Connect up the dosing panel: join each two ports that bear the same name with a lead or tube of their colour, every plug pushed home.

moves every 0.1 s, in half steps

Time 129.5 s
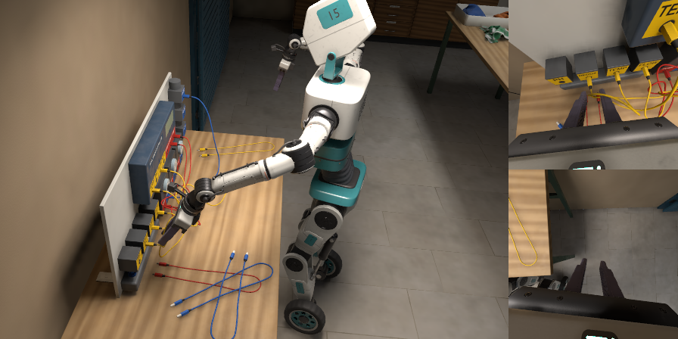C536 R553771799476597506526500597032e644712795 L450780530447585505511501599032e552696536

L582482546502522501500
L581494573502532501500
L580500596501542503500
L578504606501548503500
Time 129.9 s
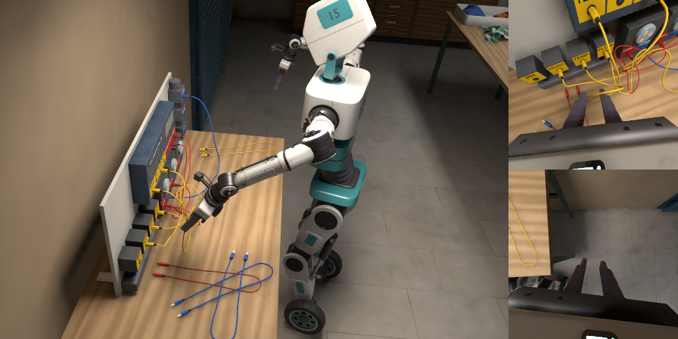C536 R553771799476597506526500597032e643712795 L468778548448583519536501593032e566685536

L575506611503548503500
L566512617503548503500
L560516619503550503500e515512494
L553520621504550501500
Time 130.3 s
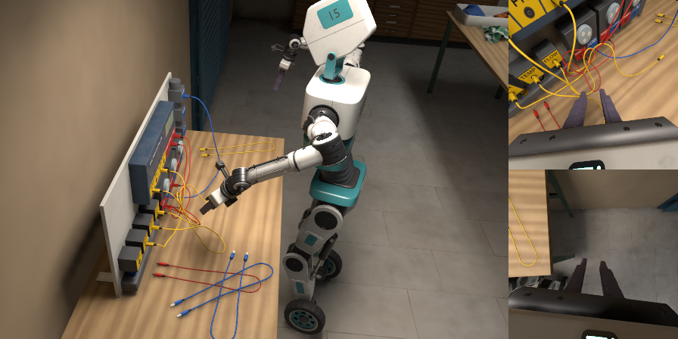C536 R553771799476597506526500597032e643712795 L482781573457581538567501574032e574686535

L549522624504548501500
L549522624504548501500
L550522622504548501500
L544524622504546501500
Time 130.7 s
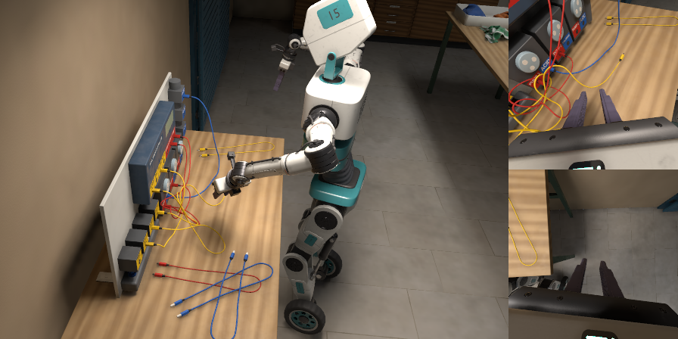C536 R553771799476597506526500597032e643712795 L493786601473580553589500545032e569692533

L537526622504546501500
L527530623504546501500
L517534620504546501500
L510538617504544499500
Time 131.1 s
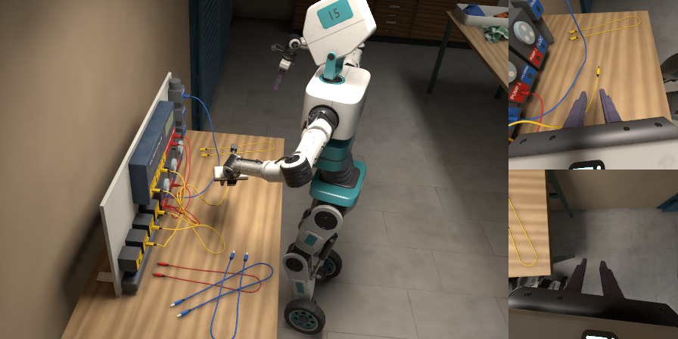C536 R553771799476597506526500597032e643712795 L498793628493578562599500511032e552707535

L508538610504540499500
L504536594504532501500
L504534575502522501500
L504530552502512501500
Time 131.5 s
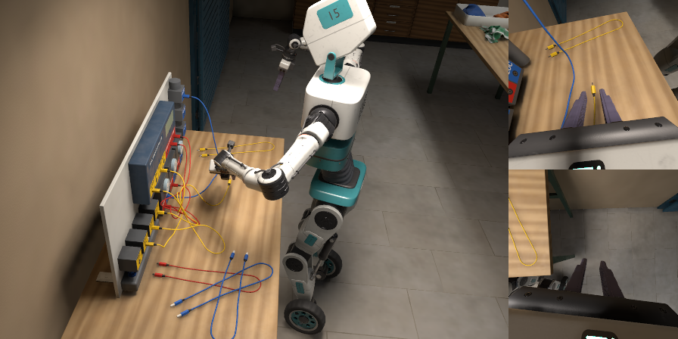C536 R553771799476597506526500597032e643712795 L499801647507577564599500489032e536728544

L504524533
L504518520
L500512513
hold
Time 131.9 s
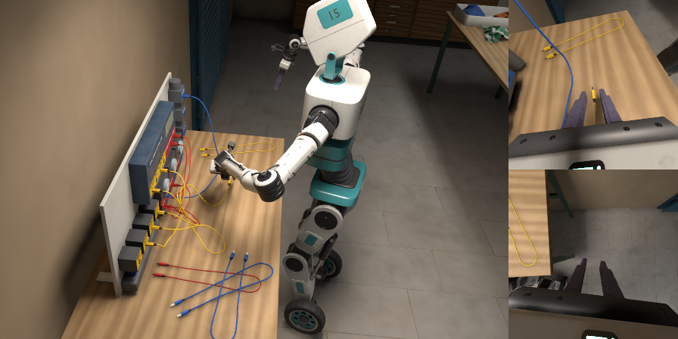C536 R553771799476597506526500597032e643712795 L499805651507576564599500488032e534733547

hold
L502500501
hold
L502498501
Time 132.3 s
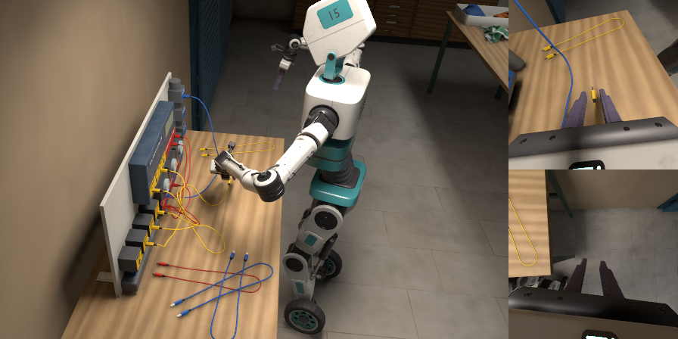C536 R553771799476597506526500597032e643712795 L499805651507577564599501489032e533733547

L509494497
L523490493
L539488492500498500500
L547490492500496500500
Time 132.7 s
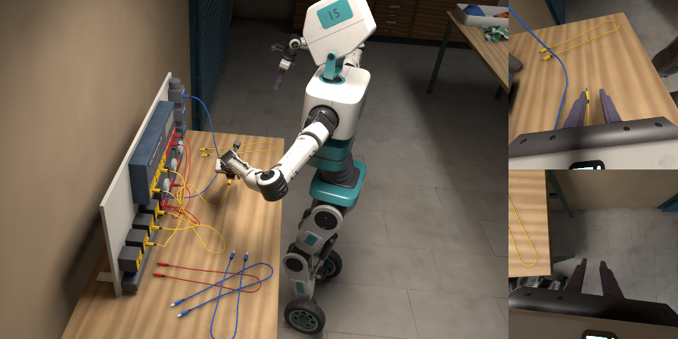C536 R553771799476597506526500597032e643712795 L504803650506577564599501489032e536730545

L539500498500496500500
L523508506
L510510508
L503508509
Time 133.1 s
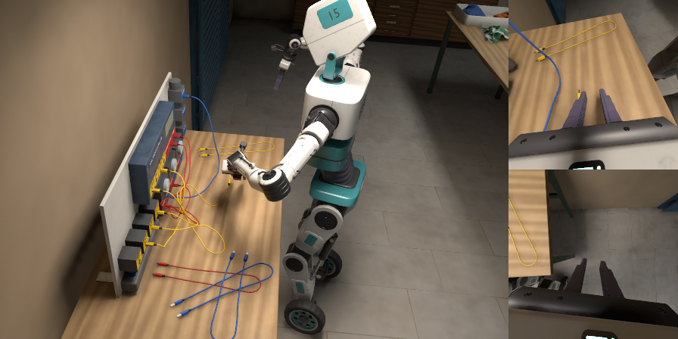C536 R553771799476597506526500597032e644712795 L510804651505577564600501491032e538729543

hold
hold
hold
L484500499
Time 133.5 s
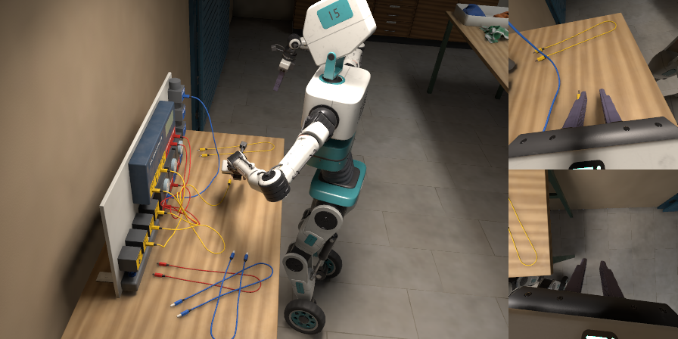C536 R553771799476597506526500597032e643712795 L510804651505577564600501491032e537729544

L468502500
L456508504
L453516508
L467530510
